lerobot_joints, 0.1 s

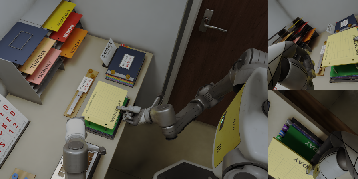R joints 7 19 -56 121 -29 -84 -123, 527 -104 82, 100 0 -2, -2 -5 -100, 0, tips 18 45 134, 18 58 136, 7 49 68, -11 46 60. L joints 82 62 -109 106 -12 -1 98, 618 90 160, 13 -23 -96, -49 83 -27, 0, tips 25 -68 94, 24 -59 110, 6 -43 69, -11 -41 63. Torso joints 777. Base. Camera 346 483 1128, 12 -56 -82, -95 -31 8
{"right_j1.pos": 7.3, "right_j2.pos": 18.9, "right_j3.pos": -55.8, "right_j4.pos": 121.3, "right_j5.pos": -29.1, "right_j6.pos": -84.1, "right_j7.pos": -123.0, "right_grip.pos": 0, "right_thumb_x.pos": 17.6, "right_thumb_y.pos": 44.8, "right_thumb_z.pos": 133.6, "right_index_x.pos": 17.8, "right_index_y.pos": 57.7, "right_index_z.pos": 135.8, "right_middle_x.pos": 7.0, "right_middle_y.pos": 48.7, "right_middle_z.pos": 67.6, "right_ring_x.pos": -10.7, "right_ring_y.pos": 46.4, "right_ring_z.pos": 60.0, "left_j1.pos": 82.0, "left_j2.pos": 61.7, "left_j3.pos": -109.4, "left_j4.pos": 106.0, "left_j5.pos": -12.0, "left_j6.pos": -0.6, "left_j7.pos": 98.4, "left_grip.pos": 0, "left_thumb_x.pos": 25.1, "left_thumb_y.pos": -67.9, "left_thumb_z.pos": 94.3, "left_index_x.pos": 23.9, "left_index_y.pos": -58.7, "left_index_z.pos": 109.6, "left_middle_x.pos": 5.9, "left_middle_y.pos": -43.2, "left_middle_z.pos": 69.1, "left_ring_x.pos": -10.9, "left_ring_y.pos": -41.1, "left_ring_z.pos": 63.0, "t1.pos": 776.6, "forward.pos": 0.0, "left.pos": 0.0, "turn_left.pos": 0.0}

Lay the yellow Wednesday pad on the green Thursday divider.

{"right_j1.pos": 7.0, "right_j2.pos": 19.1, "right_j3.pos": -56.0, "right_j4.pos": 120.8, "right_j5.pos": -29.3, "right_j6.pos": -83.3, "right_j7.pos": -122.5, "right_grip.pos": 0, "right_thumb_x.pos": 22.6, "right_thumb_y.pos": 84.8, "right_thumb_z.pos": 110.6, "right_index_x.pos": 27.8, "right_index_y.pos": 13.0, "right_index_z.pos": 106.2, "right_middle_x.pos": 6.9, "right_middle_y.pos": 48.7, "right_middle_z.pos": 67.4, "right_ring_x.pos": -10.6, "right_ring_y.pos": 45.6, "right_ring_z.pos": 60.6, "left_j1.pos": 82.0, "left_j2.pos": 61.7, "left_j3.pos": -109.4, "left_j4.pos": 106.0, "left_j5.pos": -12.0, "left_j6.pos": -0.6, "left_j7.pos": 98.4, "left_grip.pos": 0, "left_thumb_x.pos": 23.5, "left_thumb_y.pos": -64.5, "left_thumb_z.pos": 102.7, "left_index_x.pos": 23.1, "left_index_y.pos": -51.2, "left_index_z.pos": 74.8, "left_middle_x.pos": 5.9, "left_middle_y.pos": -43.1, "left_middle_z.pos": 69.3, "left_ring_x.pos": -10.9, "left_ring_y.pos": -41.1, "left_ring_z.pos": 63.0, "t1.pos": 776.7, "forward.pos": -0.1, "left.pos": -0.1, "turn_left.pos": 0.0}
